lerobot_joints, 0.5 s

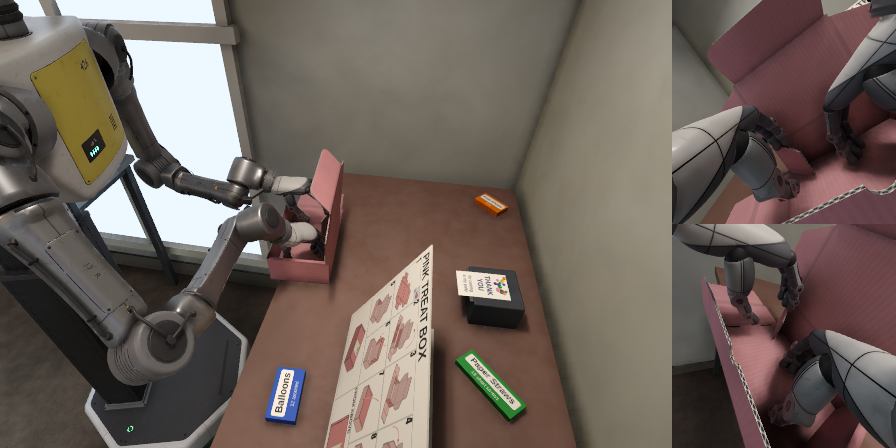R joints 29 30 -68 109 10 -60 59, 512 0 799, -3 13 -99, 89 45 3, 58, tips 13 14 134, 25 89 136, 6 89 135, -11 89 131. L joints -4 14 -35 109 -29 -38 45, 557 108 850, 51 -14 -85, -84 13 -52, 54, tips 13 -16 134, 25 -86 135, 7 -86 135, -12 -87 131. Torso joints 797. Base. Camera 553 -761 1551, 5 76 -65, 100 -8 -1
{"right_j1.pos": 29.1, "right_j2.pos": 30.4, "right_j3.pos": -68.4, "right_j4.pos": 109.5, "right_j5.pos": 9.7, "right_j6.pos": -60.3, "right_j7.pos": 59.4, "right_grip.pos": 56, "right_thumb_x.pos": 12.7, "right_thumb_y.pos": 14.2, "right_thumb_z.pos": 133.5, "right_index_x.pos": 24.8, "right_index_y.pos": 89.0, "right_index_z.pos": 135.6, "right_middle_x.pos": 6.4, "right_middle_y.pos": 88.6, "right_middle_z.pos": 135.2, "right_ring_x.pos": -11.3, "right_ring_y.pos": 89.0, "right_ring_z.pos": 131.4, "left_j1.pos": -3.5, "left_j2.pos": 14.1, "left_j3.pos": -34.8, "left_j4.pos": 109.4, "left_j5.pos": -29.3, "left_j6.pos": -38.4, "left_j7.pos": 44.7, "left_grip.pos": 52, "left_thumb_x.pos": 12.8, "left_thumb_y.pos": -15.5, "left_thumb_z.pos": 134.0, "left_index_x.pos": 24.9, "left_index_y.pos": -86.2, "left_index_z.pos": 135.2, "left_middle_x.pos": 6.6, "left_middle_y.pos": -86.0, "left_middle_z.pos": 135.2, "left_ring_x.pos": -11.7, "left_ring_y.pos": -87.0, "left_ring_z.pos": 131.3, "t1.pos": 797.3, "forward.pos": 0.0, "left.pos": 0.0, "turn_left.pos": 0.0}

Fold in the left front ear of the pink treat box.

{"right_j1.pos": 28.2, "right_j2.pos": 30.1, "right_j3.pos": -68.6, "right_j4.pos": 107.6, "right_j5.pos": 9.5, "right_j6.pos": -58.7, "right_j7.pos": 59.4, "right_grip.pos": 70, "right_thumb_x.pos": 11.6, "right_thumb_y.pos": 5.6, "right_thumb_z.pos": 134.6, "right_index_x.pos": 24.9, "right_index_y.pos": 89.1, "right_index_z.pos": 135.6, "right_middle_x.pos": 5.6, "right_middle_y.pos": 98.2, "right_middle_z.pos": 137.5, "right_ring_x.pos": -11.4, "right_ring_y.pos": 88.8, "right_ring_z.pos": 131.4, "left_j1.pos": -5.8, "left_j2.pos": 28.2, "left_j3.pos": -34.5, "left_j4.pos": 125.9, "left_j5.pos": -17.4, "left_j6.pos": -45.9, "left_j7.pos": 41.3, "left_grip.pos": 67, "left_thumb_x.pos": 11.8, "left_thumb_y.pos": -8.8, "left_thumb_z.pos": 134.0, "left_index_x.pos": 24.6, "left_index_y.pos": -93.0, "left_index_z.pos": 135.2, "left_middle_x.pos": 6.6, "left_middle_y.pos": -93.4, "left_middle_z.pos": 135.2, "left_ring_x.pos": -11.7, "left_ring_y.pos": -93.9, "left_ring_z.pos": 131.3, "t1.pos": 796.5, "forward.pos": -0.1, "left.pos": 0.0, "turn_left.pos": 0.0}
